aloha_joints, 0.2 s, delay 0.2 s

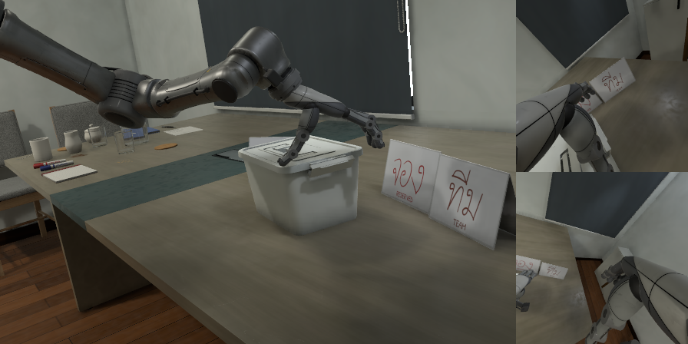R joints 113 24 -70 61 -103 87 -118, 667 129 565, 0 0 -100, 100 0 0, 104, tips 9 -10 133, 25 112 135, 7 113 135, -11 113 131. L joints 31 42 -32 94 24 -75 60, 716 355 150, 2 -8 -100, -93 -36 1, 104, tips 6 37 117, 25 -141 113, 7 -141 114, -11 -140 111. Torso joints 788. Camera 768 -524 373, -21 95 -25, 97 18 -14
[0.546, 0.740, -0.552, 1.643, 0.413, -1.306, 1.044, 1.00, 0.006, 0.037, 0.117, 0.025, -0.141, 0.113, 0.007, -0.141, 0.114, -0.011, -0.140, 0.111, 1.978, 0.413, -1.225, 1.071, -1.804, 1.525, -2.066, 1.00, 0.009, -0.010, 0.133, 0.025, 0.112, 0.135, 0.007, 0.113, 0.135, -0.011, 0.113, 0.131, 0.788]

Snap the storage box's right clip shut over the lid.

[0.554, 0.768, -0.544, 1.665, 0.469, -1.292, 0.982, 1.00, 0.006, 0.037, 0.116, 0.025, -0.138, 0.116, 0.007, -0.139, 0.116, -0.011, -0.140, 0.112, 1.978, 0.413, -1.225, 1.071, -1.804, 1.525, -2.066, 1.00, 0.009, -0.010, 0.133, 0.025, 0.112, 0.135, 0.007, 0.113, 0.135, -0.011, 0.113, 0.131, 0.788]
